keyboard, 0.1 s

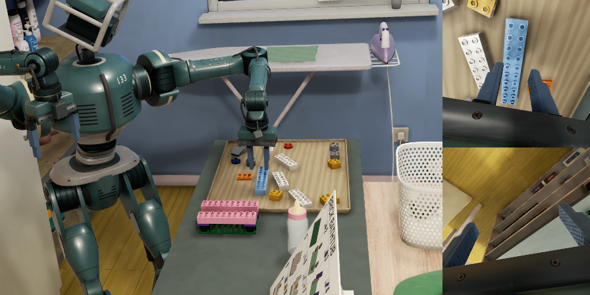R -451 619 1514, 0 100 -1, 62 0 78, 110. L 53 866 1839, 0 100 0, -97 0 24, 35. Base. Camera 945, -3 40 92, 100 7 0

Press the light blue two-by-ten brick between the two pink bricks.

L> d3 f5 w5 q2
